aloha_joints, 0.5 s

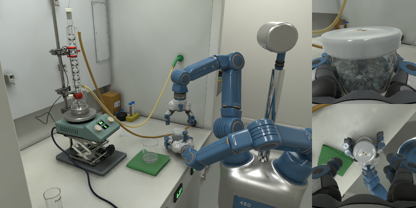R joints 26 -34 -12 126 157 -76 27, 136 -395 164, 0 0 -100, -50 87 0, 88, tips 0 -56 116, 18 54 118, -15 55 117. L joints -38 77 27 91 73 51 -54, 117 -410 48, -72 -70 -3, -70 72 0, 91, tips 0 61 115, 15 -53 117, -15 -53 117. Torso joints 92. Camera 1144 0 637, -84 -43 -34, -46 89 0
[-0.661, 1.336, 0.464, 1.580, 1.279, 0.893, -0.949, 0.79, 0.000, 0.061, 0.115, 0.015, -0.053, 0.117, -0.015, -0.053, 0.117, 0.452, -0.593, -0.201, 2.204, 2.739, -1.327, 0.479, 0.77, 0.000, -0.056, 0.116, 0.018, 0.054, 0.118, -0.015, 0.055, 0.117, 0.092]

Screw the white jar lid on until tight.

[-0.593, 1.284, 0.436, 1.624, 1.230, 0.945, -0.930, 0.81, 0.000, 0.059, 0.116, 0.015, -0.057, 0.117, -0.015, -0.057, 0.117, 0.444, -0.602, -0.160, 2.101, 2.761, -1.446, 0.476, 0.78, 0.000, -0.057, 0.116, 0.016, 0.056, 0.118, -0.015, 0.056, 0.117, 0.092]
